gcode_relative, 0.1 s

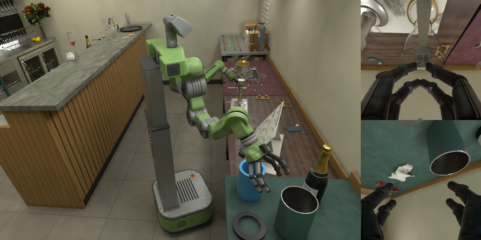R 158 -814 372, 26 -66 -71, 93 38 0, 99, tips 19 -58 147, 18 58 147, -18 58 147, -18 -58 147. L 689 330 182, 66 -38 -65, 50 87 0, 11, tips 18 14 146, 18 -13 146, -18 -6 146, -18 5 147. Base. Camera -289 -1297 1022, 21 82 -53, 95 -29 -7

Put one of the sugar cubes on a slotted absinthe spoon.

T1 G91 G1 X0.0 Y0.0 Z0.0 A0.0 B0.0 C0.0 S99.8
T2 G91 G1 X0.0 Y0.0 Z0.0 A0.0 B0.0 C0.0 S0.0
T2 M100 (thumb) 0.0 5.0 2.0
T2 M100 (index) 0.0 -6.0 2.0
T2 M100 (middle) 0.0 -7.0 3.0
T2 M100 (ring) 0.0 7.0 3.0
